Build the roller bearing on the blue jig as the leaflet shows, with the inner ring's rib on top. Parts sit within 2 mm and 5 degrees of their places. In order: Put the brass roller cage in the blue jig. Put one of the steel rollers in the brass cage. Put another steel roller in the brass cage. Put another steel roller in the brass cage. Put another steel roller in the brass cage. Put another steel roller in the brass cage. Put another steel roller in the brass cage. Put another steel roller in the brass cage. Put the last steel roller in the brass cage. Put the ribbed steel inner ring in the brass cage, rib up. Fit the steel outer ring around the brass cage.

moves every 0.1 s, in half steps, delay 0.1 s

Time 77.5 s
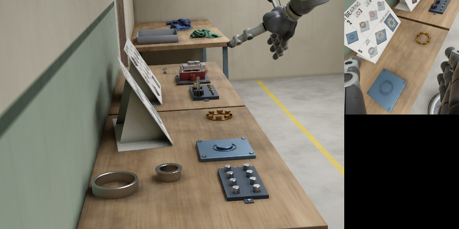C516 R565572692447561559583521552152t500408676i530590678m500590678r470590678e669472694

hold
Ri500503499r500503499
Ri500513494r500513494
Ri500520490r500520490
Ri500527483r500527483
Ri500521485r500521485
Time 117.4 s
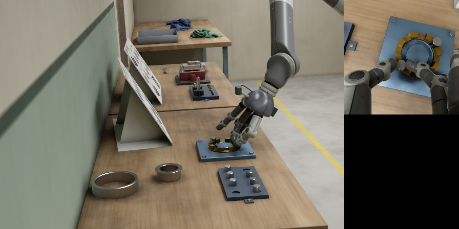C516 R546644663444582489478498598015t500479675i530603674m500518678r470594677e601505723

Rt500498500m500502500
Rt500496500i500500501m500503500
Rt500496500i500501500m500503500
Ri500507496m500503500r500509496
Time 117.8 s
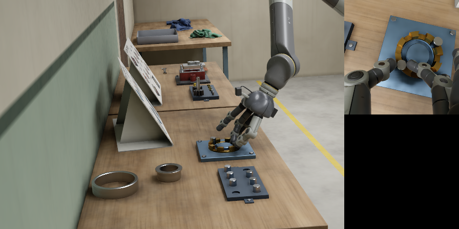C516 R546644663444582489478498598020t500477676i530602674m500520678r470594677e601506723

Ri500513491r500517491
R500494500i500509494r500517490
R502476498i500513490m500501500r500516490
R505452493r500514489
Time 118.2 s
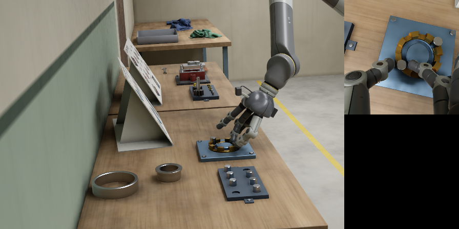C516 R545644663444582489478498598026t500474676i530611668m500523678r470609669e601505723

R509426483500498500500r500511491e560434473
R513412476i500506494e578422462
R513408474500498498500e592420452
R516412466500496498500
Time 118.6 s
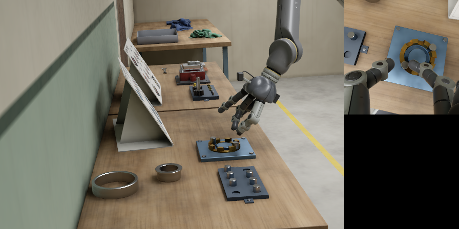C516 R547629660443582488478498597026t500474676i530621660m500524678r470623658e614492717

R523424453500494500500r500501499
R526446438500492500500
R517474420500490500500i500501500
R503496407500488500500
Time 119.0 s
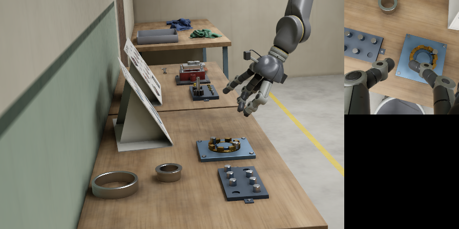C516 R552613650444582486474498596026t500474676i530624657m500524678r470624657e631480706

R494506403500488498500e447526480
R489510404500488500500e439534480
R489524408500488500500
R489544419500490500500
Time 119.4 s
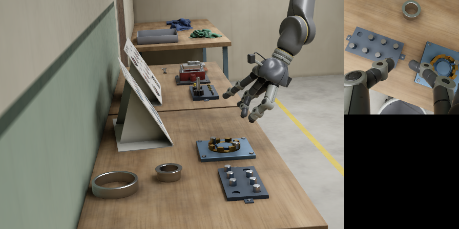C516 R552614629446582482465498594026t500474676i530625657m500524678r470624657e622485701

R490564433500492502500
R492578446498492502500
R494586458e424576473
R496580469498496502500e435572480
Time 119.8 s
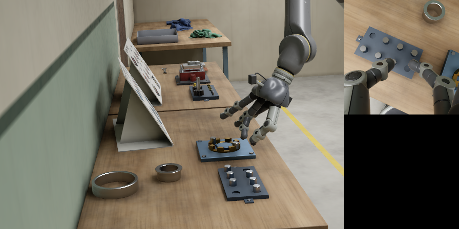C516 R550627613447582478459498591026t500474676i530625657m500524678r470624657e605498692

R498564479e454558483
R500540492e473536491
R500518500e488516498
R500504502500500500500e496504501
